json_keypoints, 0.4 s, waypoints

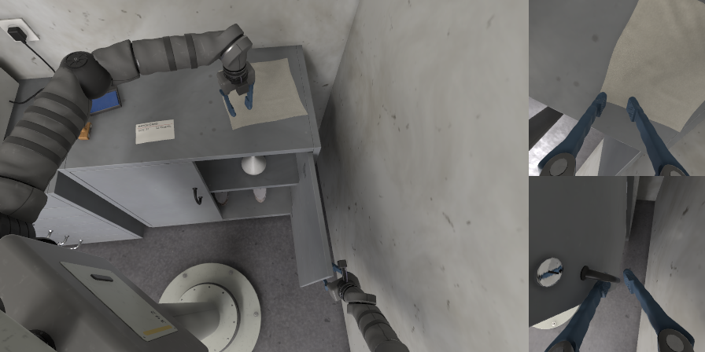R 463 -313 531, 27 47 -84, 87 -50 0, 27. L 657 211 914, 0 0 -100, 90 -44 0, 41. Camera 240 -189 1707, 31 23 -92, 58 -81 0
{"right": {"points": [430.4, -369.2, 632.2, 442.2, -301.2, 531.3, 483.1, -324.7, 531.3]}, "left": {"points": [658.0, 210.5, 1034.0, 685.0, 197.2, 913.9, 630.0, 223.8, 914.1]}}

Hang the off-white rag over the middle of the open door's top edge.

{"right": {"points": [409.5, -404.9, 675.3, 421.4, -336.8, 574.4, 462.2, -360.3, 574.3]}, "left": {"points": [659.0, 211.3, 993.5, 686.0, 198.0, 873.4, 631.0, 224.7, 873.6]}}
